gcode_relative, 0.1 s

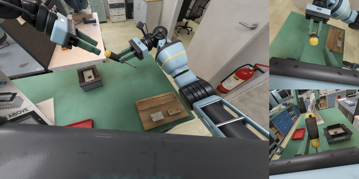R 529 95 226, -45 85 -25, 88 47 0, 28. L 485 176 302, 33 -64 -69, -89 -46 1, 56. Base. Head 4 55. Camera 163 5 489, 58 4 -82, 6 -100 0

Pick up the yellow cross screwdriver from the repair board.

T1 G91 G1 X0.0 Y0.0 Z0.0 A0.0 B0.0 C0.0 S0.0
T2 G91 G1 X5.0 Y-8.3 Z-10.0 A0.3 B-0.2 C0.2 S56.1
